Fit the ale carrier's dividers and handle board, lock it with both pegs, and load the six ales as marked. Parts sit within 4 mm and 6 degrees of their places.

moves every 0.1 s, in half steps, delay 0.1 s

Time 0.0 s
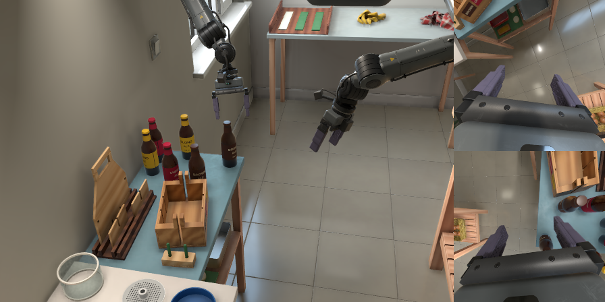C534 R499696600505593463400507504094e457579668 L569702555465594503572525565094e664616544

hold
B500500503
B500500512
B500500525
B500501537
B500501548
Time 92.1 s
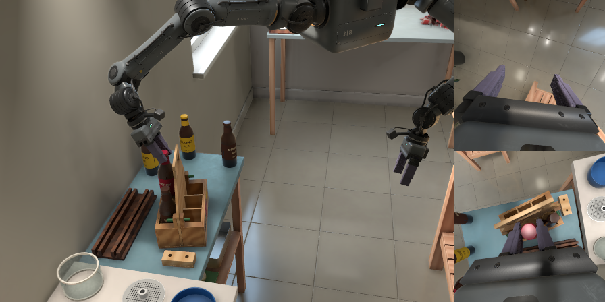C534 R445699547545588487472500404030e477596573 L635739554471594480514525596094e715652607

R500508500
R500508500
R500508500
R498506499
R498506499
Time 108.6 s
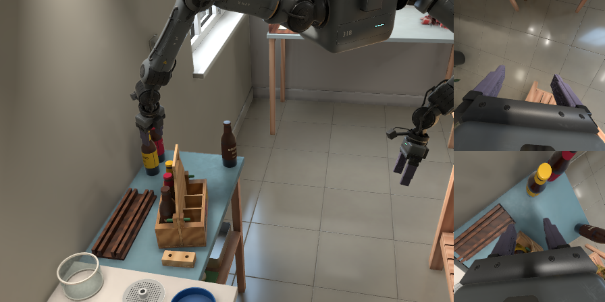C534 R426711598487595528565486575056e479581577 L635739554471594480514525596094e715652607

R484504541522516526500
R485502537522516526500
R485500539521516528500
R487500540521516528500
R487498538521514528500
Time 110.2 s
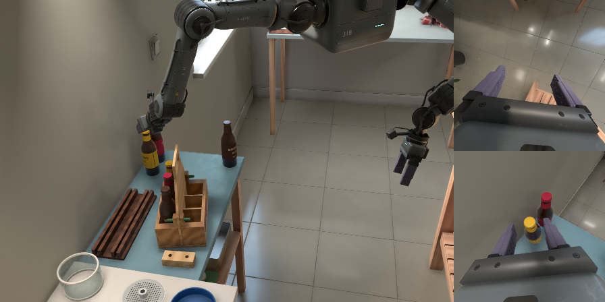C534 R419712618461563567587500550056e477599572 L635739554471594480514525596094e715652607

R487534523
R485540526
R487536523
R489528517
R494514509
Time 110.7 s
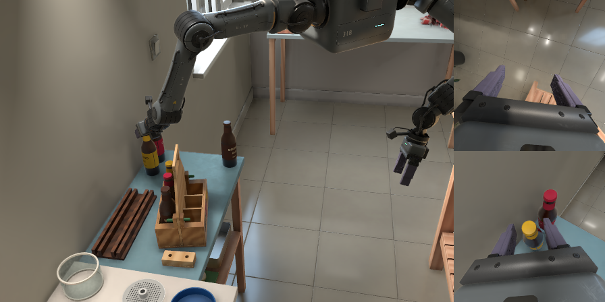C534 R415721624461563568587500550056e475608573 L635739554471594480514525596094e715652607

R499504502
hold
R500500500500500500462
hold
hold
hold
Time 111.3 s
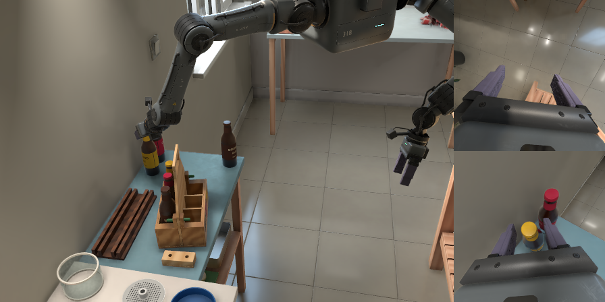C534 R415722625461563567587500550052e475610574 L635739554471594480514525596094e715652607

hold
hold
hold
hold
R500488500
R501474498500498500500
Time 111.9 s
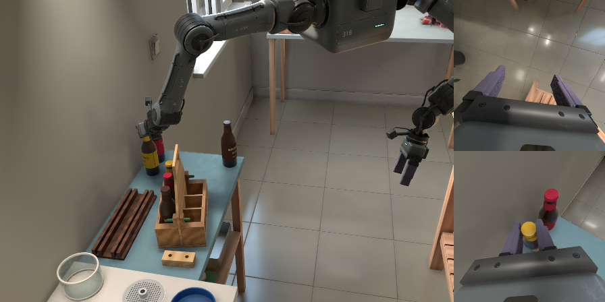C534 R415722625461563567587500550030e475610574 L635739554471594480514525596094e715652607

R506458491499488502500
R518448481499476502500
R535446471502470501500
R547446462503466499500
R553446458503464499500
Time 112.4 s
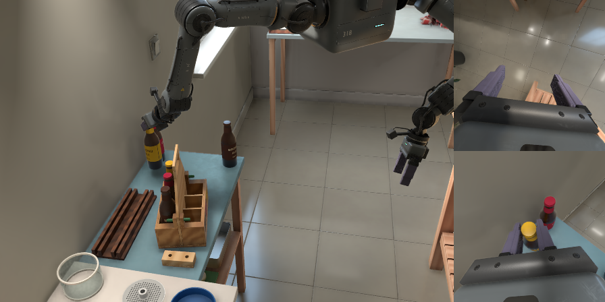C534 R421710620448563558575501566030e477596572 L635739554471594480514525596094e715652607

R557448458502466501500
R563454454500466500500
R565456450501464498500
R565460448503464499500
R567464444502466501500
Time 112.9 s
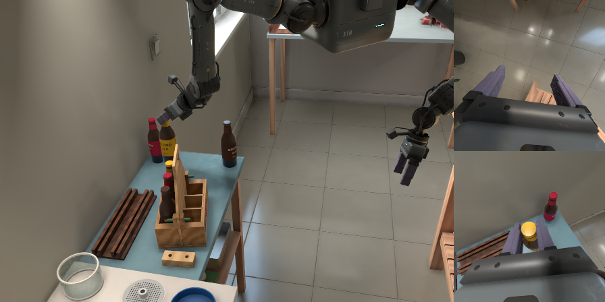C534 R438697607432563537548500588030e484579570 L635739554471594480514525596094e715652607

R568468441500466500500
R569470434500464500500
R564474429502464501500
R560480424500464500500
R547488418500466500500
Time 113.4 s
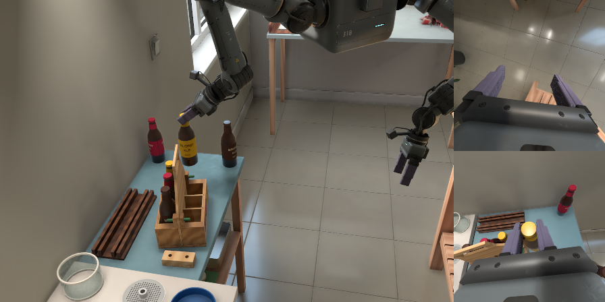C534 R457689589423563512516500599030e487574568 L635739554471594480514525596094e715652607

R532496414499466502500e506518474
R507508415499466502500e509510478
R489520425500468500500e503500497
R479530444500472500500e496502505
R478532468500478500500
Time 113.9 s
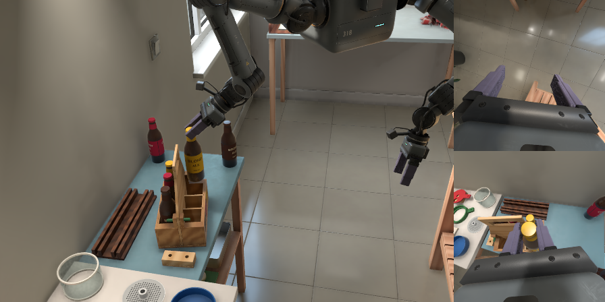C534 R461692567424563487484500599030e488577565 L635739554471594480514525596094e715652607

R486524486500488500500
R495514496500496500500
R500508500
R500504500
R498502499
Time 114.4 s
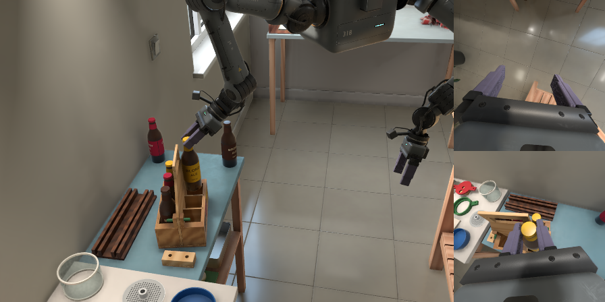C534 R459697564425563481476500597030e486580565 L635739554471594480514525596094e715652607

R498502499
R500502500
hold
hold
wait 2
R500500500
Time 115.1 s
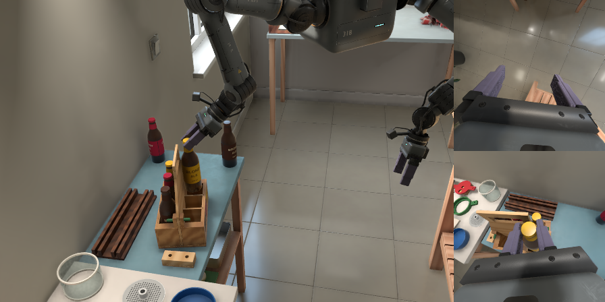C534 R459698564425563481476500597030e486581565 L635739554471594480514525596094e715652607

R500504500
R500508500
R498508499
R498506499
R499506502
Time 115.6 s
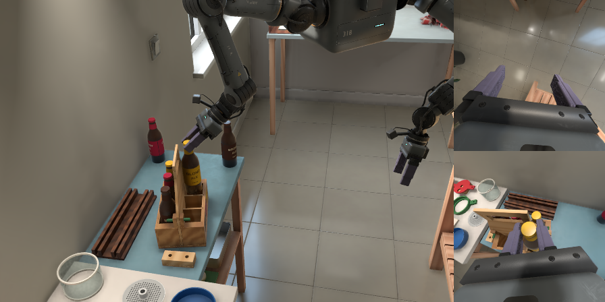C534 R459700564425563481476500597030e485584565 L635739554471594480514525596094e715652607

R500504500
R500502500
hold
hold
hold
R498512499
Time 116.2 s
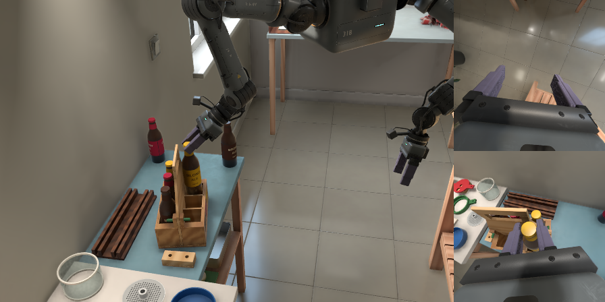C534 R459702564425563481476500597030e484586565 L635739554471594480514525596094e715652607

R498530499
R500546500
R502554501
R502552501
R500546500
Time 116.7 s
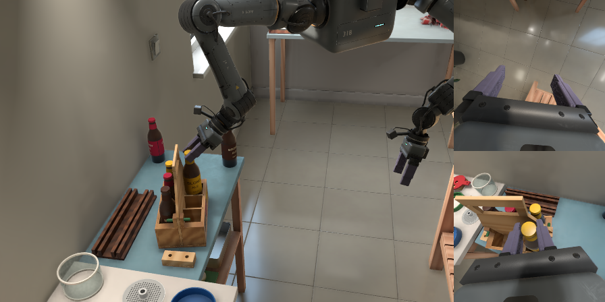C534 R459712564425563481476500597030e480597566 L635739554471594480514525596094e715652607

R500532500
R500518500
R501506498
hold
R500502500
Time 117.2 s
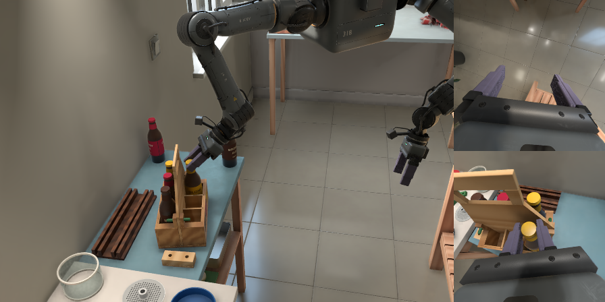C534 R459720564425563481476500597030e478605568 L635739554471594480514525596094e715652607

hold
hold
R502498501
hold
R500498500
hold
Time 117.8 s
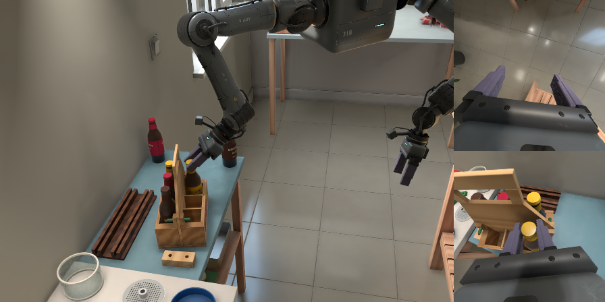C534 R459720564425563481476500597030e478605568 L635739554471594480514525596094e715652607

R498500499500500500510
R500500500500500500509
hold
hold
hold
hold
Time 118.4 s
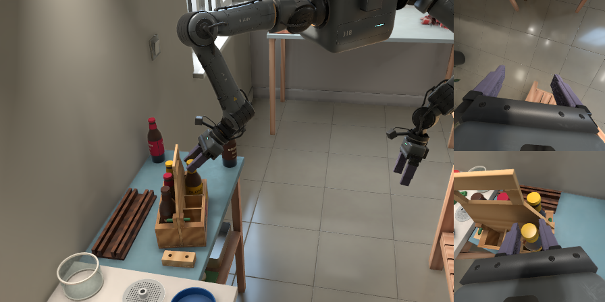C534 R459720564425563481476500597039e478605568 L635739554471594480514525596094e715652607

hold
R508488501
R517476505500500500517
R519470505500504500500
R514470508500510500500
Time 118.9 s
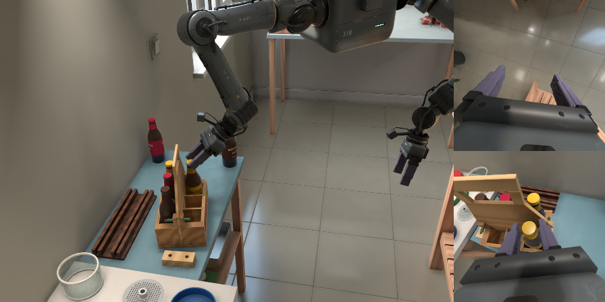C534 R461716564425563482477500597039e478605568 L635739554471594480514525596094e715652607

R499470514498520499500
R484470524499530497500
R480470535499536497500
R485472544499538497500
R495476552499538497500
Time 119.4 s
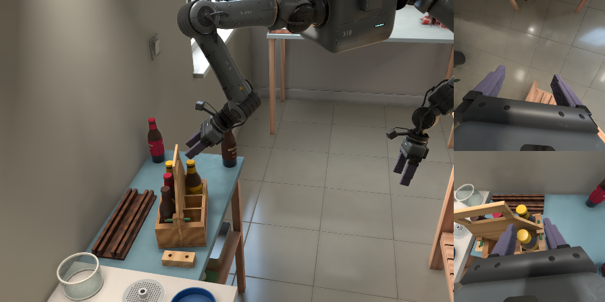C534 R460708571424565500501502600056e479598567 L635739554471594480514525596094e715652607

R502478556499538497500
R509484559501538498500
R517488560501538498500
R526492560499538497500
R531496559499538497500
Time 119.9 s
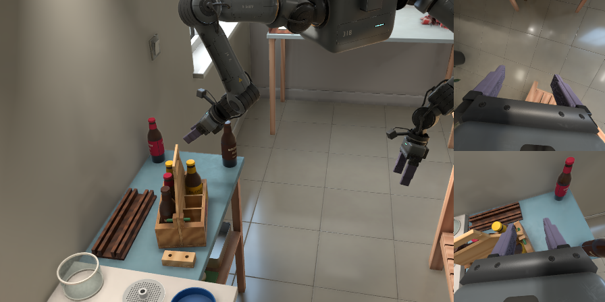C534 R462703587430566526537502593056e481590567 L635739554471594480514525596094e715652607

R535502559499538497500
R539504558499538497500
R543508555499538497500
R544510554499536497500
R549512551499536497500
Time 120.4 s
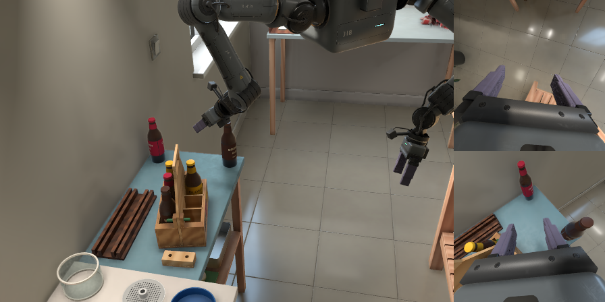C534 R474704605447569550570503571056e480590568 L635739554471594480514525596094e715652607

R551514550499538497500
R552518548499538497500
R551518546499538497500
R551518546500538496500
R552518544500536496500
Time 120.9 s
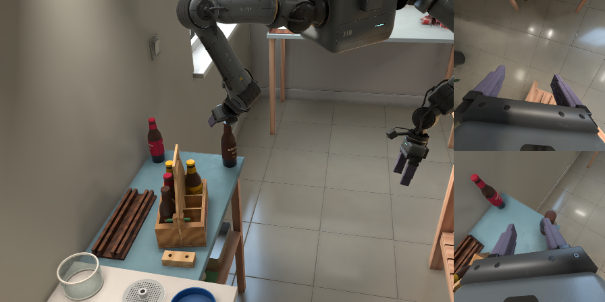C534 R487708617467570563590502545056e479593569 L635739554471594480514525596094e715652607

R540514535499530497500
R525506525498520499500
R510500513500510500500
R503500503
hold
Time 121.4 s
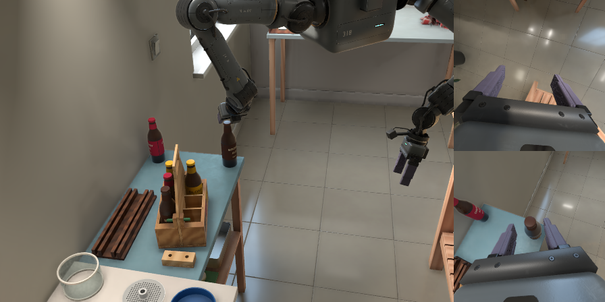C534 R495711624481571568597501526056e479594570 L635739554471594480514525596094e715652607

hold
R497512507
R496524516
R495534524
R494540528
R495538524
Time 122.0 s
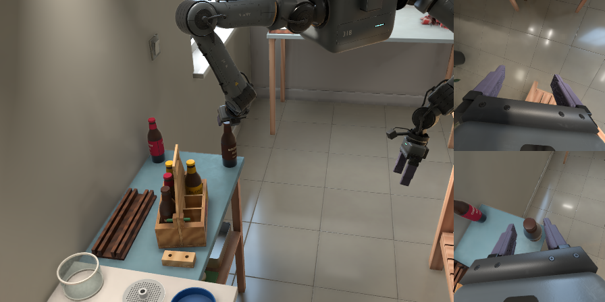C534 R494717628481571568597500526056e477602570 L635739554471594480514525596094e715652607

R495530519
R496516509
hold
hold
R500500500501500498462
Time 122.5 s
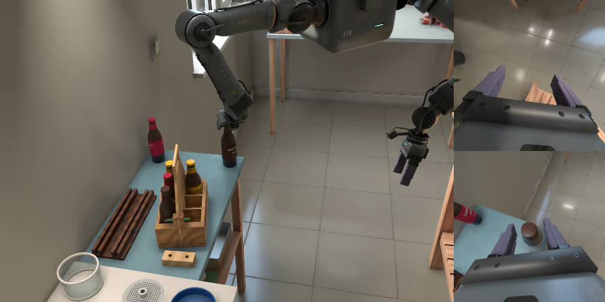C534 R493722631481571568597500526056e476606571 L635739554471594480514525596094e715652607

hold
hold
hold
hold
hold
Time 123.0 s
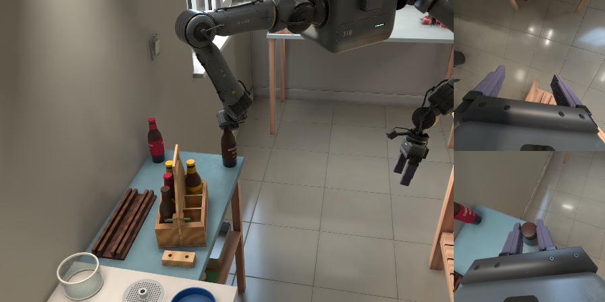C534 R493722631482571569597500526030e476606571 L635739554471594480514525596094e715652607

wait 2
R500488500
R498474493500496500500
R493466469500486500500
R491466441500476500500
R489466418500468500500
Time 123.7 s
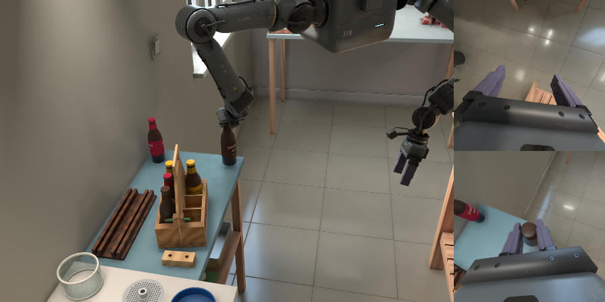C534 R492718628479571567595500531030e477602570 L635739554471594480514525596094e715652607

R485466406500464500500
R484466399500462500500
R484468397500462500500
R484470399500462500500e507504488
R481472400502462501500e515494474
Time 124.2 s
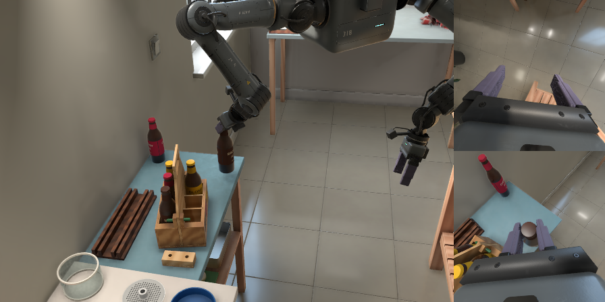C534 R488709602458571556580500561030e478600569 L635739554471594480514525596094e715652607

R478472401502464501500e528484462
R480474402500464500500e534470457
R478474401497462501500e541458456
R476476403497462501500e556444449
R473476404500462500500e571434446
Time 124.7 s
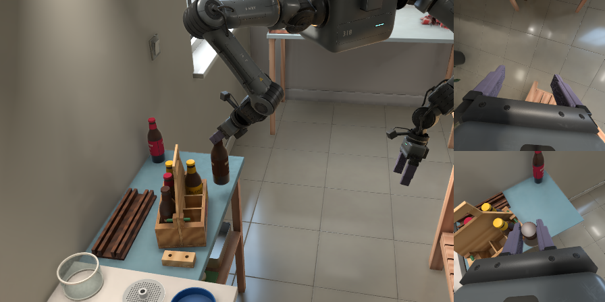C534 R482702572439571535550500587030e489590557 L635739554471594480514525596094e715652607

R473476404500462500500e575434452
R470478407500462500500e557448471
R465480413499464502500e529466492
R459480418497464501500e505478510
R455482422500462500500e489480522
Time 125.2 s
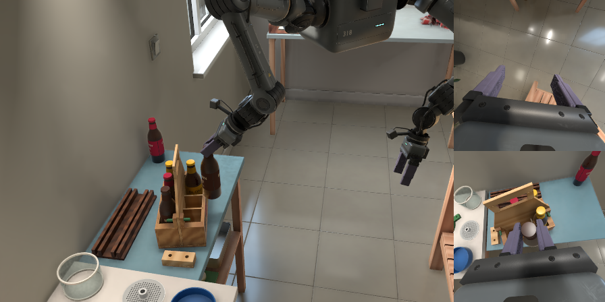C534 R475697549431571514520499598030e500579550 L635739554471594480514525596094e715652607

R452488430500462500500e489480523
R450492440500462500500e491480522
R455498457500466500500e493484519
R462504470499472502500e493490512
R478508485499482502500e496500505
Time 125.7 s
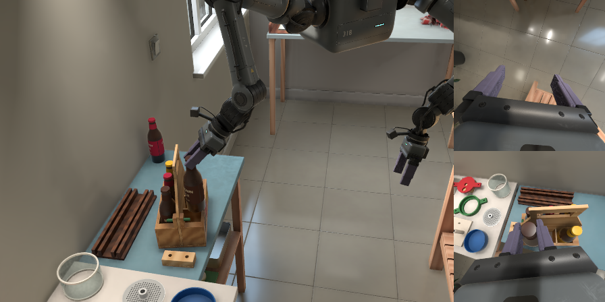C534 R462695531431571489485500599030e498573556 L635738554471594480514525596094e715652607

R491508496500492500500e497504501
R498508499500496500500
R500506500
R502504501
R500502500
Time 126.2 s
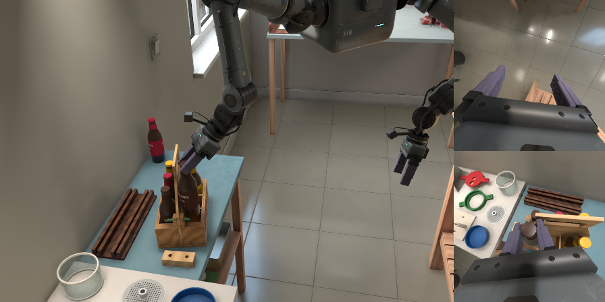C534 R459698529431571483475500597030e496575556 L635739554471594480514525596094e715652607

R500502500
hold
hold
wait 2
R501500498
R501504498
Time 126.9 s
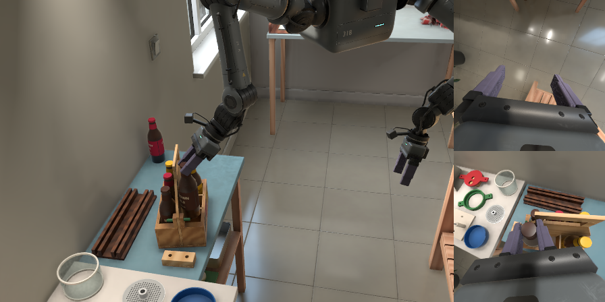C534 R459699530431571483475500597030e496576556 L635739554471594480514525596094e715652607

R500506500
R500506500
R500506500
R498506499
R498506499
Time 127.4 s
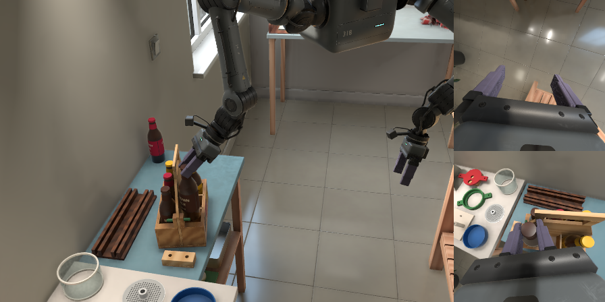C534 R459701530431571483475500597030e495578555 L635739554471594480514525596094e715652607

hold
hold
hold
R500514500
R500530500
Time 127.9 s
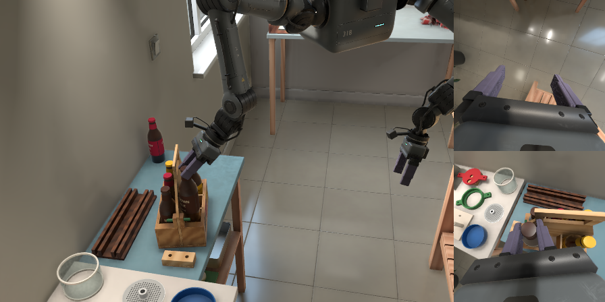C534 R459703529431571483475500597030e494581555 L635739554471594480514525596094e715652607

R501546503
R500554500e476558501
R501554498e477558504
R501546498e481552505
R503532499
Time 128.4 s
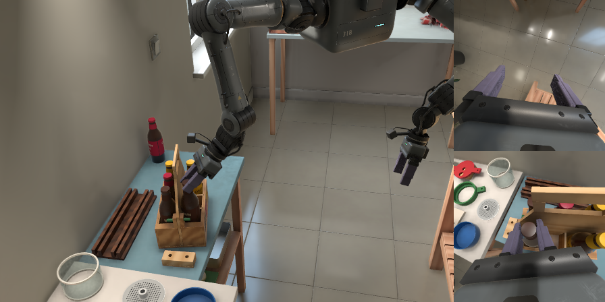C534 R459716529431570483476500597030e488593556 L635739554471594480514525596094e715652607

R500518500
R500506500
R500500500
hold
hold
R500498500
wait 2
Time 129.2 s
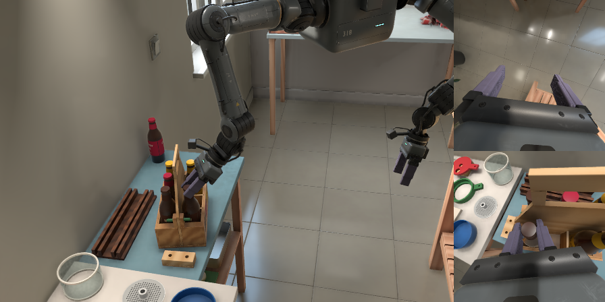C534 R459720530431571483475500597030e486599557 L635739554471594480514525596094e715652607

hold
R500500500500500500510
R500500500500500500509
hold
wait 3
R504494501
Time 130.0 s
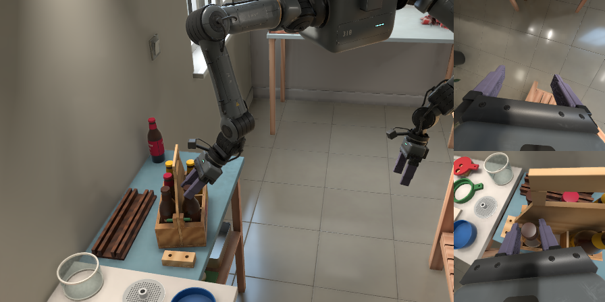C534 R459720530431571483475500597039e486599557 L635739554471594480514525596094e715652607

R512482503
R519472507500500500517
R522464515
R519460533502502501500
R510458562502504501500
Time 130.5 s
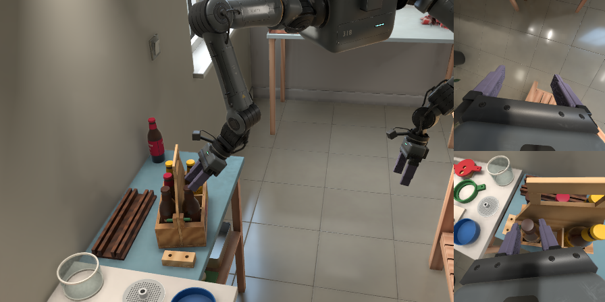C534 R463713532431571483475500597040e488593556 L635739554471594480514525596094e715652607

R503460585499506502500
R495462595e522456498
R486468597499504502500e520460497
R477474598501506503500e513472501
R470480600501506503500e507482503
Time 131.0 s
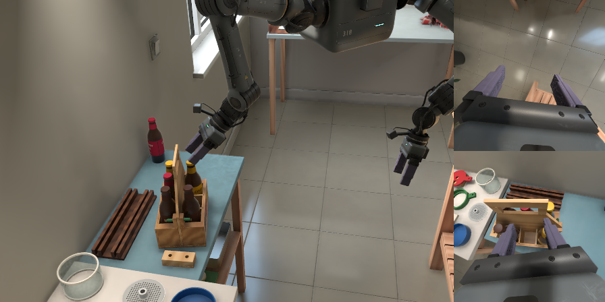C534 R462703557430569485480500598056e494581555 L635738554471594480514525596094e715652607

R466486598499506502500e506490502
R461494599499506502500e500502500
R460498598501506503500
R456502597501506503500
R455508594499506502500
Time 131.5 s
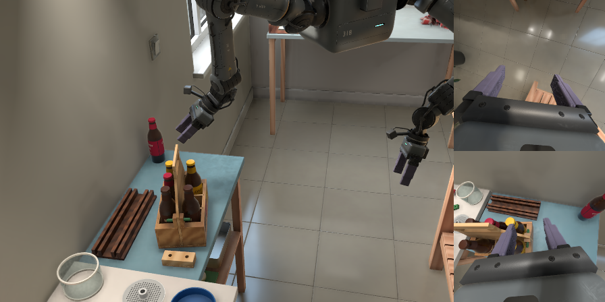C534 R452701584427568490485499599056e494580555 L635739554471594480514525596094e715652607

R455510594499506502500
R455512592499506502500
R455514592499506502500
R457518593499506502500e450566545
R459520594499506502500e448562557
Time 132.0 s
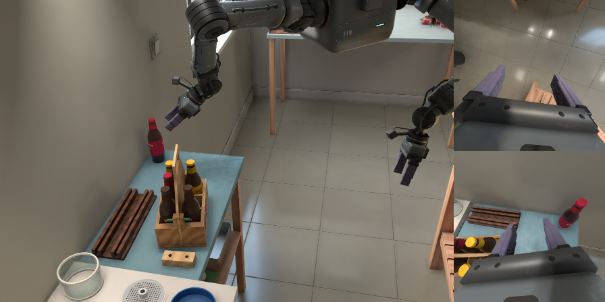C534 R438704613425566494492499600056e483599562 L635738554471594480514525596094e715652607

R459522594499506504500e454562562
R461522594499508504500e465558562
R465522594499508502500
R470520583499506502500
R478514562499506502500
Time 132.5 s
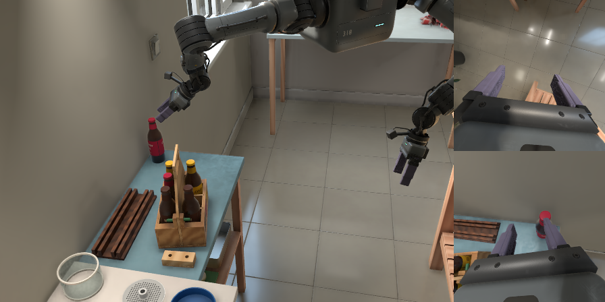C534 R428710637423564499498499600056e474612575 L635739554471594480514525596094e715652607

R487506538499504502500
R496502516
hold
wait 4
R500502500
hold
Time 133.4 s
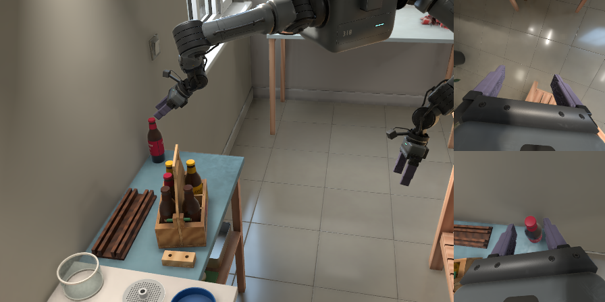C534 R426711644422563500500500600056e472617581 L635739554471594480514525596094e715652607

hold
hold
R492510499
R481522499
R473534502499502502500
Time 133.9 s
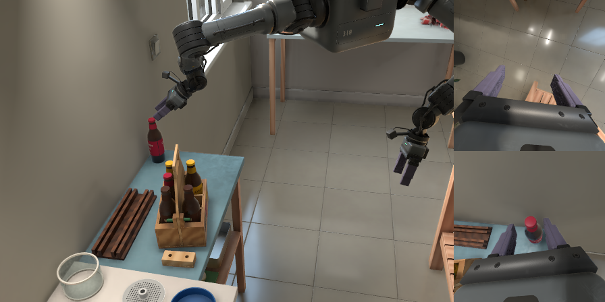C534 R424713644422563500500500600056e472617582 L635739554471594480514525596094e715652607

R469538503
R472534500
R478526500
R489514500
R497504501
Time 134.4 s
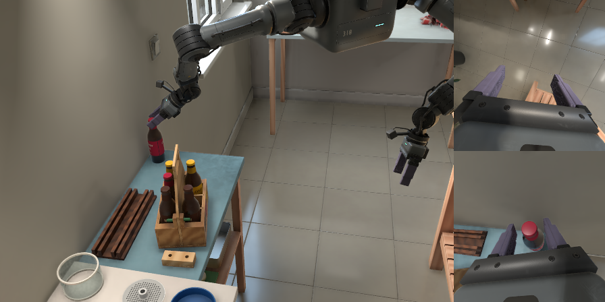C534 R417722644422562500500500600056e471621585 L635739554471594480514525596094e715652607

R500500500
R500500500500500500462
hold
hold
hold
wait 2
